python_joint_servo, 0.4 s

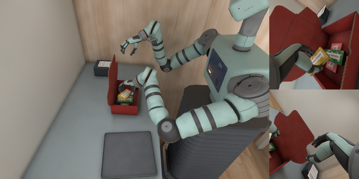R joints 44 14 9 123 70 -130 46, 520 -196 273, 35 7 -93, 88 33 35, 39, tips 13 14 105, 18 64 105, 3 67 105. L joints 62 24 -58 101 52 -96 73, 514 -24 106, 22 14 -97, -85 51 -12, 42, tips 13 -14 104, 17 -69 105, 3 -69 105. Torso joints 290. Base. Camera 440 638 720, 3 -75 -66, -100 -6 2
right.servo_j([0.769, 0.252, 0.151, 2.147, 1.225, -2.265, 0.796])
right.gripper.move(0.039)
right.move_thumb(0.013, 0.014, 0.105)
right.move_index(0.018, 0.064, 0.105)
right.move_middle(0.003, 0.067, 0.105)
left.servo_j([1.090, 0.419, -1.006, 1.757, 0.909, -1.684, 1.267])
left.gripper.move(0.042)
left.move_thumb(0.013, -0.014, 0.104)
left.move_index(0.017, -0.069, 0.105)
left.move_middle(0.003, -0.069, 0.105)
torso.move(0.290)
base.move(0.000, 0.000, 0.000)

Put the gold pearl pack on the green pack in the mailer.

right.servo_j([1.052, 0.218, -0.117, 1.806, 0.947, -2.305, 1.226])
right.gripper.move(0.029)
right.move_thumb(0.013, 0.019, 0.104)
right.move_index(0.018, 0.060, 0.105)
right.move_middle(0.003, 0.062, 0.105)
left.servo_j([1.090, 0.644, -1.103, 1.917, 0.863, -1.319, 0.743])
left.gripper.move(0.027)
left.move_thumb(0.014, -0.038, 0.098)
left.move_index(0.017, -0.052, 0.102)
left.move_middle(0.003, -0.059, 0.103)
